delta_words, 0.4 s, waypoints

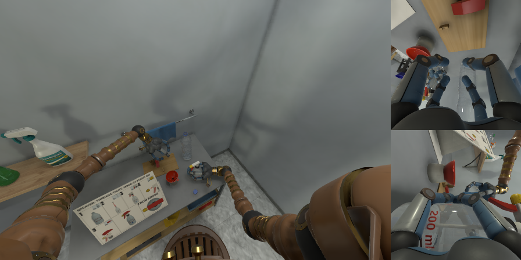R -49 941 446, -100 5 4, 0 -69 72, 4, tips 0 -18 174, 5 -4 173, -5 5 173, -19 2 171. L -237 876 551, 46 88 -5, -69 40 60, 53, tips 0 36 179, 36 0 179, 0 -36 179, -36 0 179. Base. Camera 1038, 0 74 68, 100 0 0

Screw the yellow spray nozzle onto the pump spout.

R down 2 tipright 1 close 4t500510495i482504488m505482487r510499495 L left 50 down 50 away 10 ccw 8 tipleft 20 close 1t500500500i500500500m500500500r500500500 B500500500
